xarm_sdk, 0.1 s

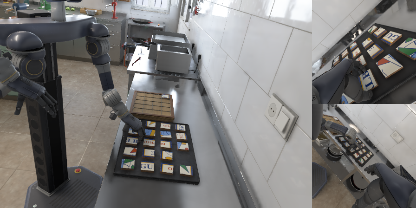R 243 -319 274, 0 0 -100, 74 67 0, 96, tips 15 -12 123, 21 106 124, 4 106 125, -13 107 122, -28 104 102. L 435 48 20, 0 0 -100, -92 -40 0, 55, tips 15 -11 124, 24 -81 125, 6 -81 126, -10 -40 66, -21 -39 60. Base. Camera 894 -783 715, -35 82 -45, 89 45 12
right.set_servo_cartesian([243.0, -318.7, 273.6, -179.9, -0.2, 131.9])
right.set_gripper_position(850)
right.move_thumb(14.9, -12.0, 123.1)
right.move_index(21.1, 105.7, 124.2)
right.move_middle(4.0, 106.3, 125.3)
right.move_ring(-12.5, 106.7, 121.6)
right.move_little(-28.1, 104.4, 102.2)
left.set_servo_cartesian([434.8, 47.8, 20.2, 179.9, -0.2, -66.6])
left.set_gripper_position(483)
left.move_thumb(14.8, -11.4, 124.3)
left.move_index(23.8, -80.6, 125.3)
left.move_middle(6.3, -81.2, 125.5)
left.move_ring(-9.8, -40.4, 65.8)
left.move_little(-21.1, -38.7, 59.8)
base.move(0.0, 0.0, 0.0)

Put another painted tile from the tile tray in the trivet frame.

right.set_servo_cartesian([243.1, -318.8, 273.5, -179.9, -0.2, 131.9])
left.set_servo_cartesian([434.6, 47.7, 20.4, 179.9, -0.2, -66.6])
left.set_gripper_position(343)
left.move_thumb(14.8, -12.4, 124.3)
left.move_index(23.8, -79.8, 125.8)
left.move_middle(6.3, -77.5, 125.5)
left.move_little(-21.3, -39.1, 59.4)
base.move(-0.2, 0.1, 0.0)
